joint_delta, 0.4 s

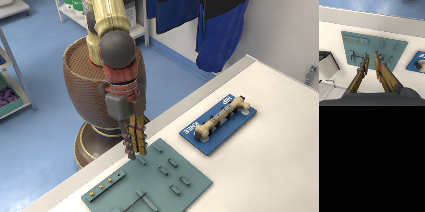R joints 46 11 17 91 2 43 -40, 489 -470 109, 23 -21 -95, 15 97 -18, 17. Torso joints 46. Base. Camera 757 -825 730, -34 61 -72, 88 48 0

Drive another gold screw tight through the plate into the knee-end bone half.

R552635459360492686031500 B500500500
